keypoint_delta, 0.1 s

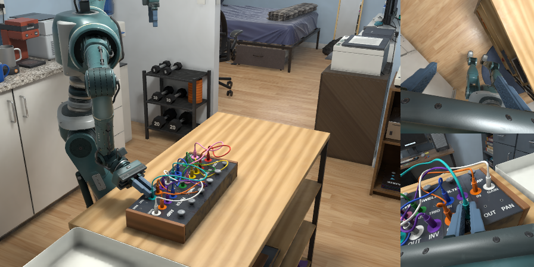R -156 743 1208, 76 34 -56, -60 0 -80, 11. L -216 356 2067, 0 100 0, 25 0 -97, 110. Base. Camera 1621, 0 41 91, 100 -1 0

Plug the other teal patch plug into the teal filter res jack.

R501500499493502491507502509 L502499497500501500500500500 B500500500
